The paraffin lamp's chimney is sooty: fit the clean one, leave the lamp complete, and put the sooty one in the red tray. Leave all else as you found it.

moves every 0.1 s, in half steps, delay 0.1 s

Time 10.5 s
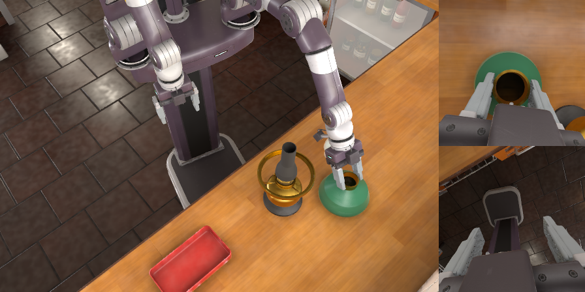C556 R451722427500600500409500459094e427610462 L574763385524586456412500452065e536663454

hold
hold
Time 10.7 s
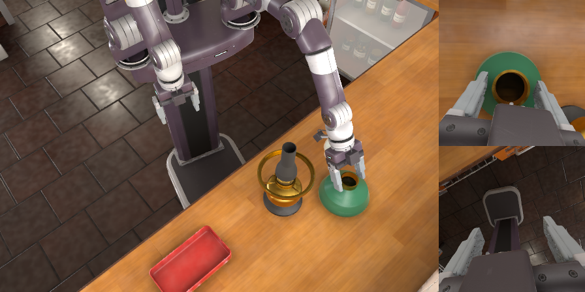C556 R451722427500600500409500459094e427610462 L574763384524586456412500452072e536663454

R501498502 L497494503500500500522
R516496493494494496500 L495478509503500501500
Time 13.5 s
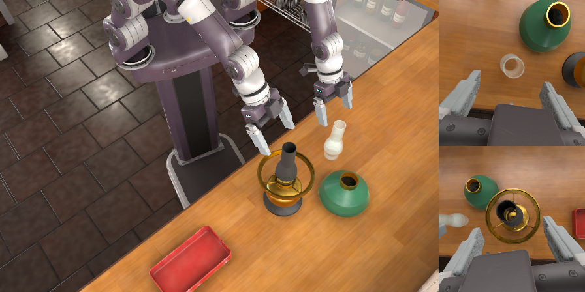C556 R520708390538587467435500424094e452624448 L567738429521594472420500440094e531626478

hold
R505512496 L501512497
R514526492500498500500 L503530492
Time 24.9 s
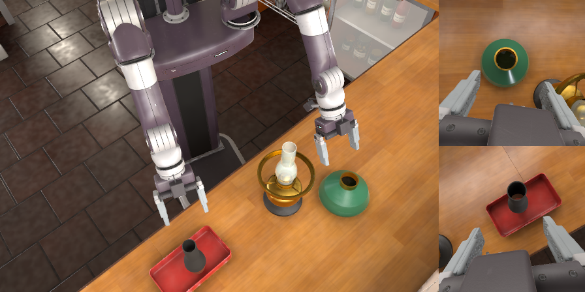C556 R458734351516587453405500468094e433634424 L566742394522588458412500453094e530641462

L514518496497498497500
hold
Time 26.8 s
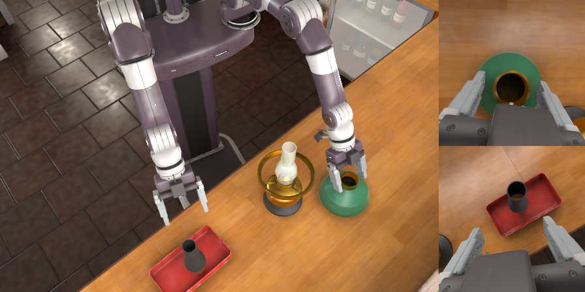C556 R458734351516587453405500468094e433634424 L574763384524587456413500452075e536663454

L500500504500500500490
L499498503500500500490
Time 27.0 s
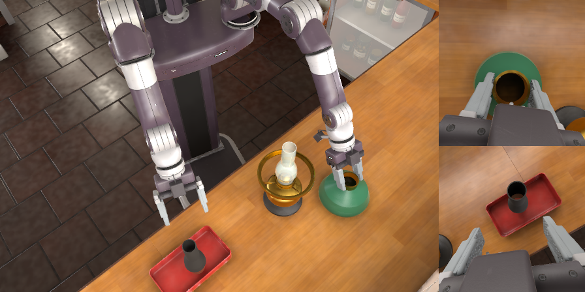C556 R458734351516587453405500468094e433634424 L574763384524587456413500451054e536663454

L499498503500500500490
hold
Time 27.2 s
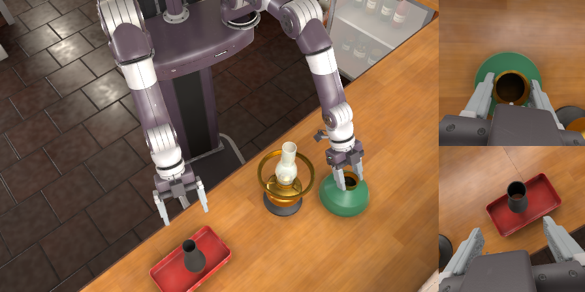C556 R458734351516587453405500468094e433634424 L574763384524587457413500451053e536663454

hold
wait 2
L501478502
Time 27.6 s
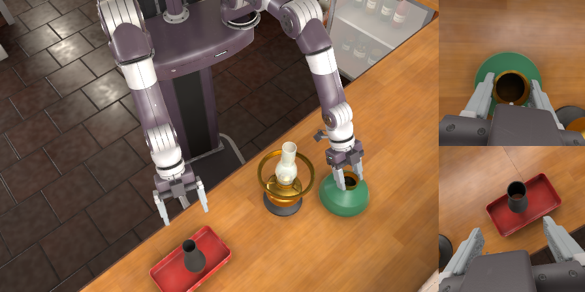C556 R458734351516587453405500468094e433634424 L574763384524587456413500451053e536663454

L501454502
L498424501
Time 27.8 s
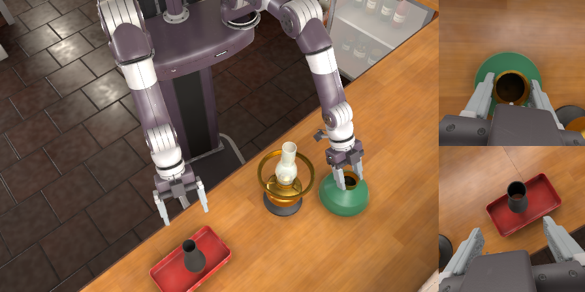C556 R458734351516587453405500468094e433634424 L574761384524587457413500451053e536662454

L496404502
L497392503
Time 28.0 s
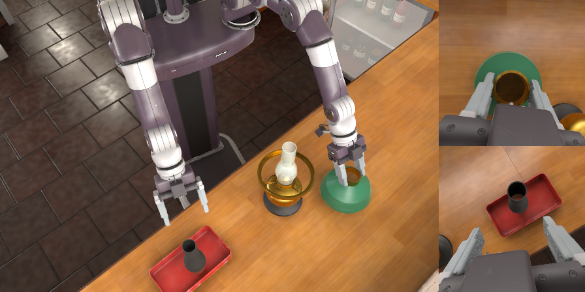C556 R458734351516587453405500468094e433634424 L574751384524587456413500451053e534652457

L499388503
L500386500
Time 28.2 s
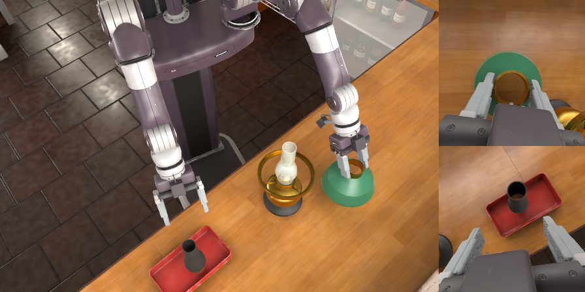C556 R458734351516587453405500468094e433634424 L574742385524587456413500451053e533648459

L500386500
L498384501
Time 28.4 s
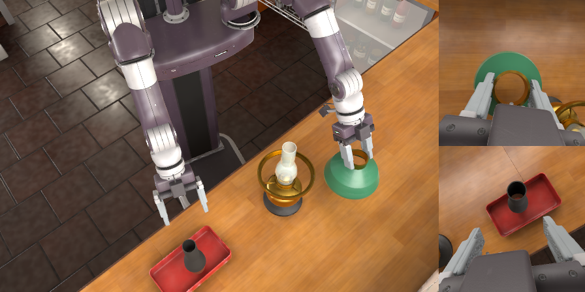C556 R458734351516587453405500468094e433634424 L574730384524587457413500451053e532642462

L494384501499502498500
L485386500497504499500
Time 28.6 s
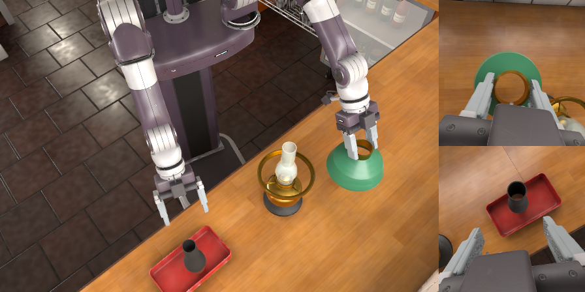C556 R458734351516587453405500468094e433634424 L574718384524587457413500451053e530636465

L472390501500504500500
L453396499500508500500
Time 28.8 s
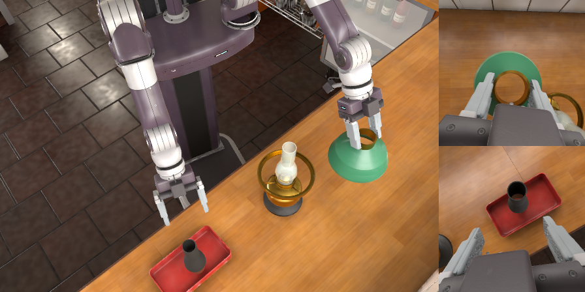C556 R458734351516587453405500468094e433634424 L572703384524586456412500453053e526628470

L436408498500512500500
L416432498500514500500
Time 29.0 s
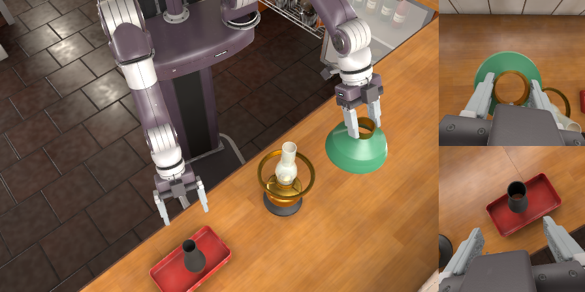C556 R458734351516587453405500468094e433634424 L568694384523587455411500455053e524626471

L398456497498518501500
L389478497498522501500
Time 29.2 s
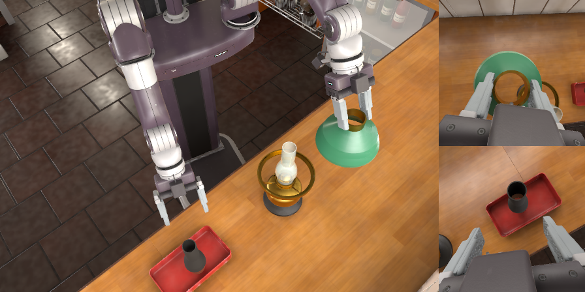C556 R458734351516587453405500468094e433634424 L559687384520587454409500460053e520622474

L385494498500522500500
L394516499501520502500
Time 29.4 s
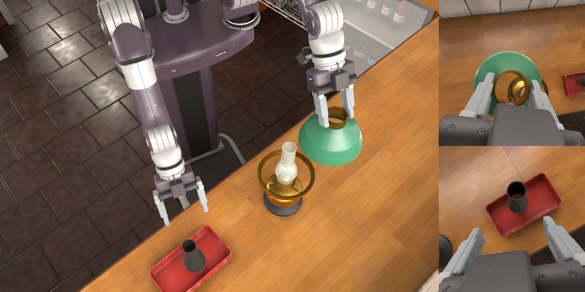C556 R458734351516587453405500468094e433634424 L544684383516586452405500469053e512618477

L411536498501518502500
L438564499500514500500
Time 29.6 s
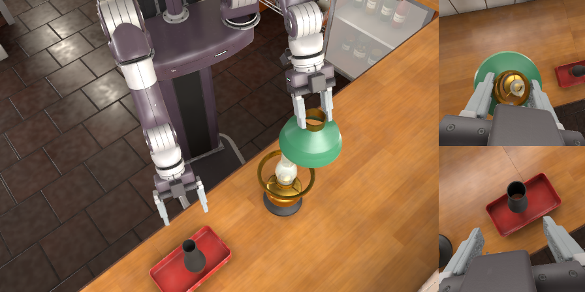C556 R458734351516587453405500468094e433634424 L533687383512586451403500476053e509618477

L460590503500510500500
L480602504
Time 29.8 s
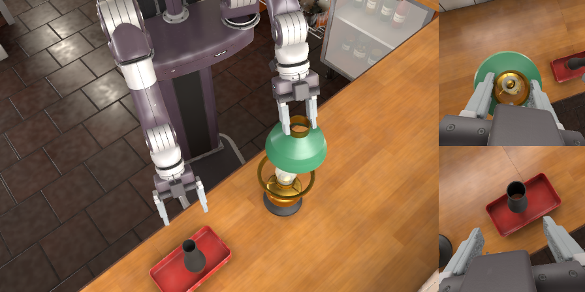C556 R458734351516587453405500468094e433634424 L527696383510586451402500480053e508620474

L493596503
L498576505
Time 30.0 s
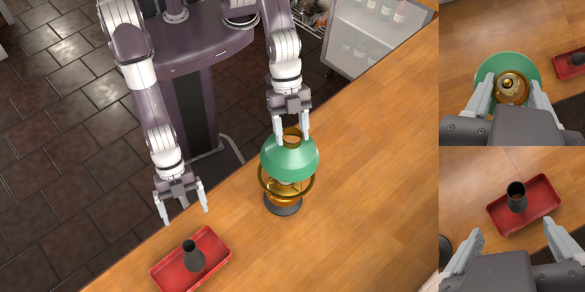C556 R458734351516587453405500468094e433634424 L526707383510587451402500481053e509623471

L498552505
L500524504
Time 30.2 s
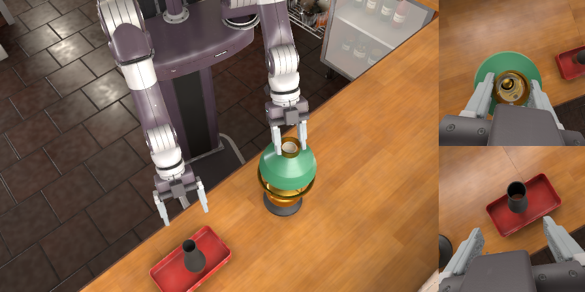C556 R458734350516587453405500468094e433634424 L526713383510587451402500481053e509625469

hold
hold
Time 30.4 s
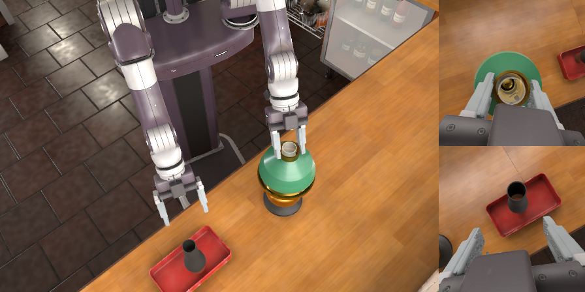C556 R458734351516587453405500468094e433634424 L526717383510587451402500481053e509626468

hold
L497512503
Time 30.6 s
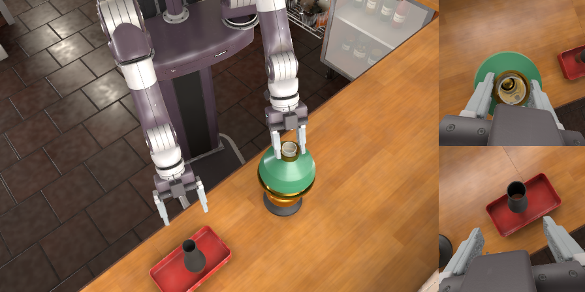C556 R458734351516587453405500468094e433634424 L526717383510587451402500481053e509626468

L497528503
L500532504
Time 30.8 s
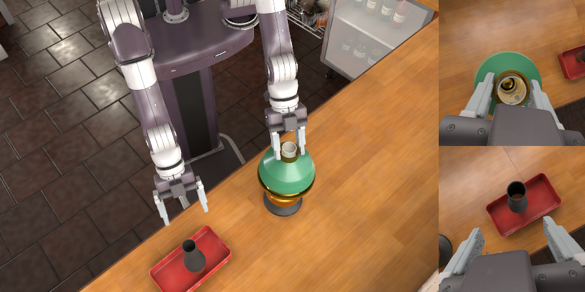C556 R458734351516587453405500468094e433634424 L525719383510587451402500481053e509627467

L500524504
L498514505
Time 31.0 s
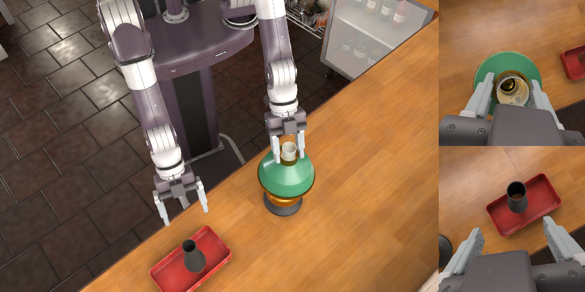C556 R458734351516587453405500468094e433634424 L525723383509587451402500481053e510629465

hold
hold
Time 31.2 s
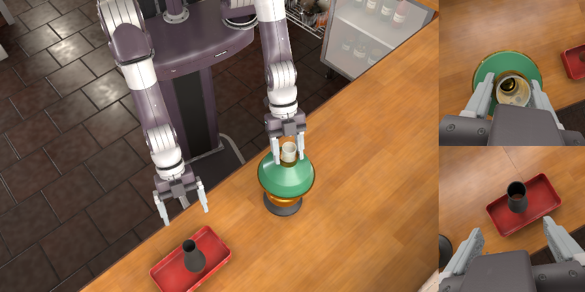C556 R458734351516587453405500468094e433634424 L525724383509587451402500481053e510629465

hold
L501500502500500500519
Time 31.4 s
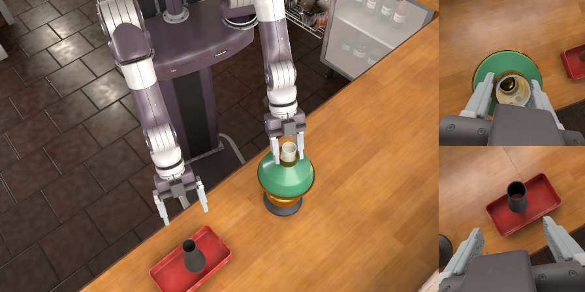C556 R458734351516587453405500468094e433634424 L525724383509587451402500481053e510629465

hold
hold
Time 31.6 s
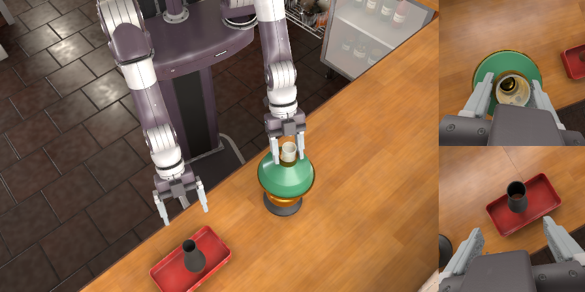C556 R458734351516587453405500468094e433634424 L525724383509587451402500481070e510629465

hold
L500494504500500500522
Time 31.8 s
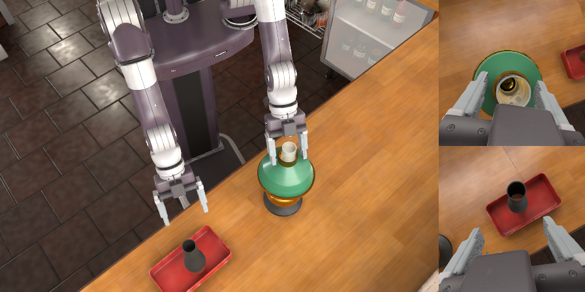C556 R458734351516587453405500468094e433634424 L525724383509587451402500481072e510629465

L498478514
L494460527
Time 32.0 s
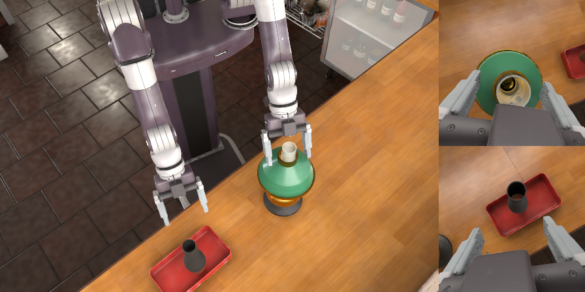C556 R458734351516587453405500468094e433634424 L525723383509587451402500481094e510629465

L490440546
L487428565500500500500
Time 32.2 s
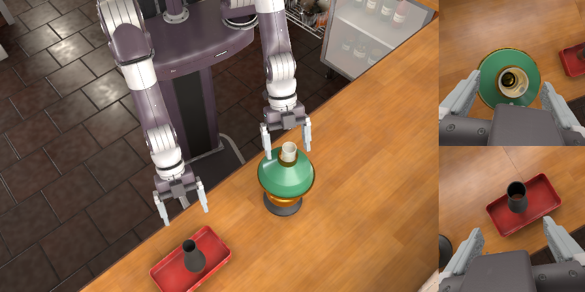C556 R458734350516587453405500468094e433634424 L524718387509587451402500481094e509626469

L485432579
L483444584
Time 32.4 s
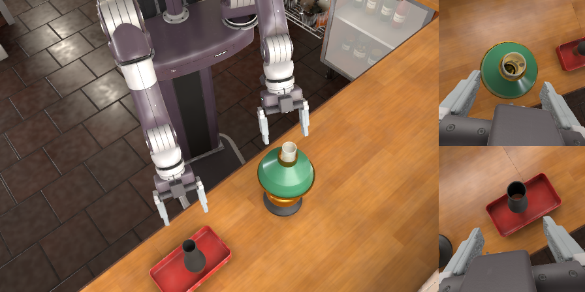C556 R458734351516587453405500468094e433634424 L522708397509586450402500481094e507617481

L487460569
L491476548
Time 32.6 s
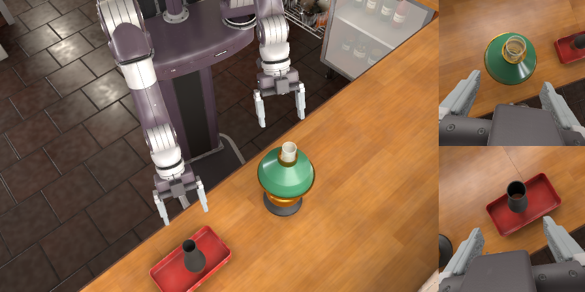C556 R458734351516587453405500468094e433634424 L521704403510586450402500481094e506614486

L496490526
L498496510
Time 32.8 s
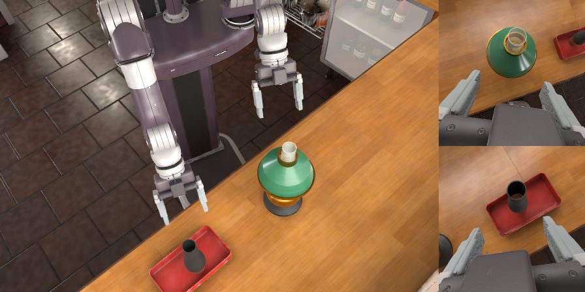C556 R458734351516587453405500468094e433634424 L520702407509586450402500481094e505612491

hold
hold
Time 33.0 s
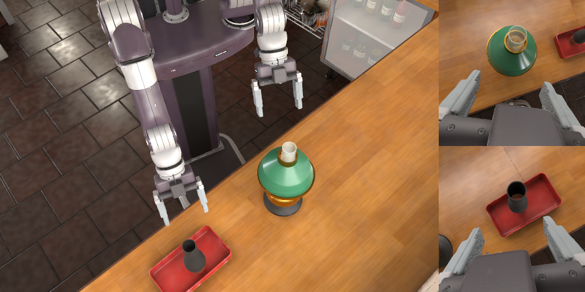C556 R458734350516587453405500468094e433634424 L520702408509587451402500481094e504611492

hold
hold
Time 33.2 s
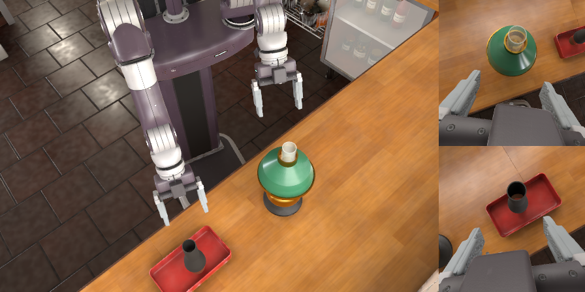C556 R458734351516587453405500468094e433634424 L520702408509587451402500481094e504611492

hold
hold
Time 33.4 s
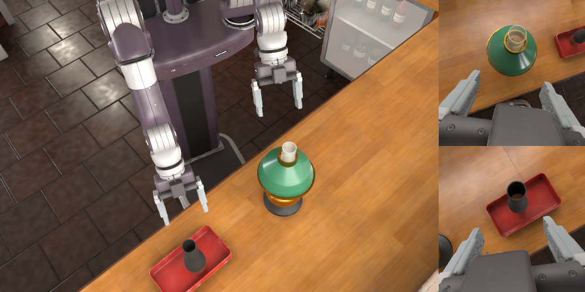C556 R458734351516587453405500468094e433634424 L520702408509587451402500481094e504611492

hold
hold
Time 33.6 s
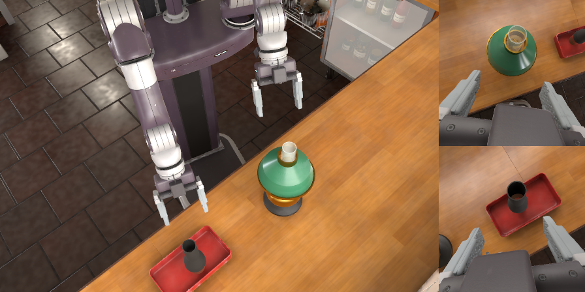C556 R458734351516587453405500468094e433634424 L520702408509587451402500481094e504611492

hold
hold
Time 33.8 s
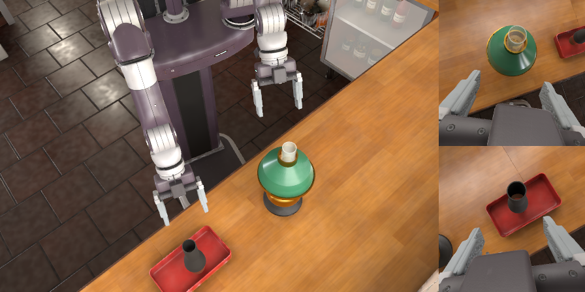C556 R458734351516587453405500468094e433634424 L520702408509587451402500481094e504611492

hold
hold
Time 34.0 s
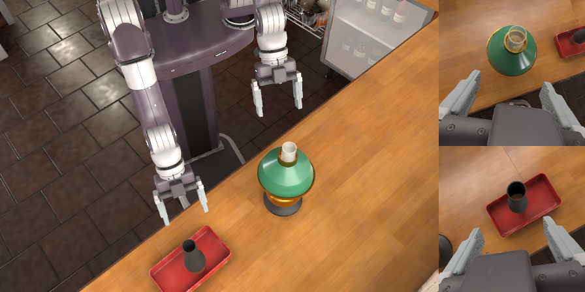C556 R458734351516587453405500468094e433634424 L520702408509587451402500481094e504611492

done
